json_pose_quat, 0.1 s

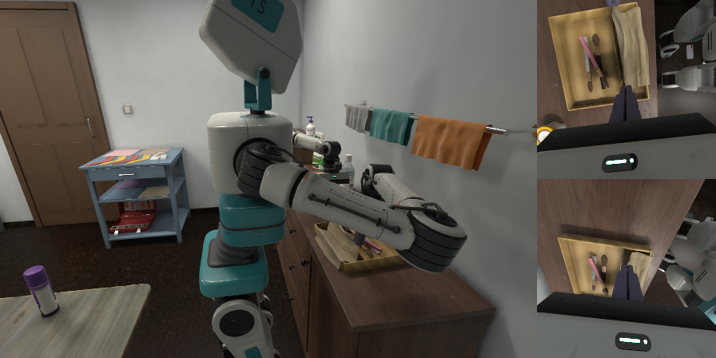R 387 -60 101, 0 24 -97, -100 -5 -2, 2. L 376 136 100, -1 -27 -96, -100 -5 2, 2. Base. Camera -10 -725 588, 14 93 -35, 99 -15 -2
{"right": {"position": [0.387, -0.060, 0.101], "rotation": [0.090, -0.719, 0.684, 0.082], "gripper": 0.002}, "left": {"position": [0.376, 0.136, 0.100], "rotation": [0.103, 0.718, -0.682, 0.092], "gripper": 0.002}, "base": [0.000, 0.000, 0.000]}

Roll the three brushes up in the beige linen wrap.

{"right": {"position": [0.394, -0.059, 0.085], "rotation": [0.092, -0.719, 0.684, 0.081], "gripper": 0.000}, "left": {"position": [0.384, 0.137, 0.084], "rotation": [0.103, 0.718, -0.683, 0.092], "gripper": 0.000}}
